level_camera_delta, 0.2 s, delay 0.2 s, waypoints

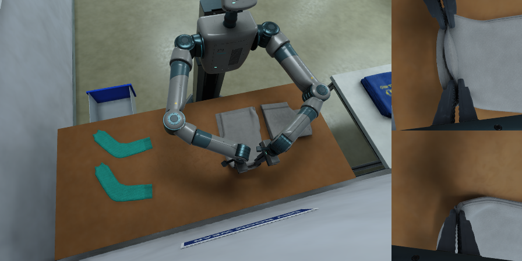R 276 1105 244, 14 99 -2, -24 5 97, 5. L 400 1105 275, -12 99 -9, -24 6 97, 7. Base. Camera 2034, 3 92 39, 100 -4 0

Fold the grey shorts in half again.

R499495503500500500495 L500495503500500500497 B500500500
